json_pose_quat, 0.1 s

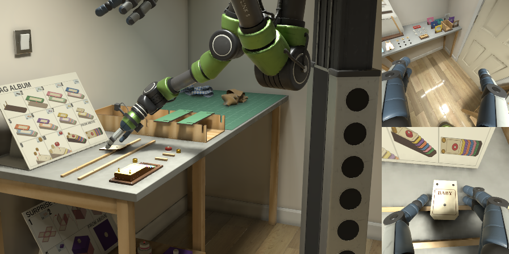R 546 -464 35, 55 -39 -74, -46 -88 12, 66, tips 0 -42 145, 12 41 147, -12 41 147. L 489 418 523, 76 31 -57, 38 -92 1, 126, tips 0 75 145, 12 -74 147, -12 -74 147. Base. Camera 447 1435 547, -9 -97 -24, -100 10 0
{"right": {"position": [0.546, -0.464, 0.035], "rotation": [0.140, 0.910, -0.202, 0.333], "gripper": 0.066, "thumb": [0.000, -0.042, 0.145], "index": [0.012, 0.041, 0.147], "middle": [-0.012, 0.041, 0.147]}, "left": {"position": [0.489, 0.418, 0.523], "rotation": [0.085, -0.868, -0.175, -0.458], "gripper": 0.126, "thumb": [0.000, 0.075, 0.145], "index": [0.012, -0.074, 0.147], "middle": [-0.012, -0.074, 0.147]}, "base": [0.000, 0.000, 0.000]}

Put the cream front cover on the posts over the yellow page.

{"right": {"position": [0.550, -0.466, 0.022]}}
